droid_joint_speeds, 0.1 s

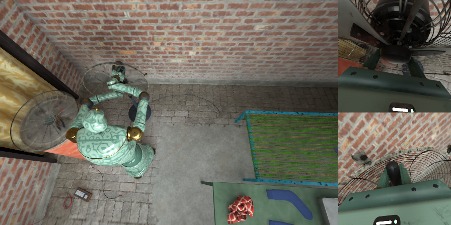R joints 101 14 -82 88 52 -110 -37, 664 -73 1291, 95 -23 -21, -30 -85 -44, 26. L joints 85 5 -95 73 63 -109 -78, 642 64 1023, 72 37 -58, 9 -89 -45, 72. Torso joints 372. Base. Camera -260 -539 2359, 40 3 -91, -1 -100 -4

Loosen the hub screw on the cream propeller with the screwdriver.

[0.06, -0.32, 0.12, -0.62, 0.41, -0.29, -0.11, 0.85, 0.00, 0.00, 0.00, 0.00, 0.00, 0.00, 0.00, 0.41, 0.000, 0.000, 0.000, 0.00]
